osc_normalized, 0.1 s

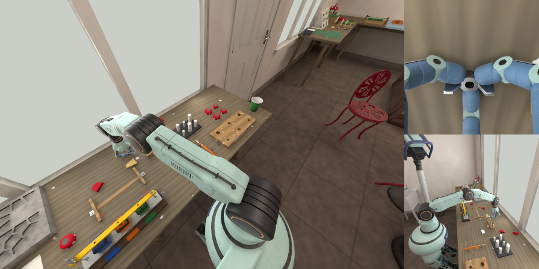R 654 156 -1, 1 0 -100, -86 51 -1, 13, tips 0 -15 132, 11 6 132, -14 8 132. Base. Camera 24 155 725, 44 -45 -78, -72 -70 0

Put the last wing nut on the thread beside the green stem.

[-0.004, 0.000, 0.033, 0.000, 0.000, 0.000, 1.00, 0.000, 0.000, 0.000, 0.000, 0.000, 0.000, 0.000, 0.000, 0.000, 0.000, 0.000, 0.000]
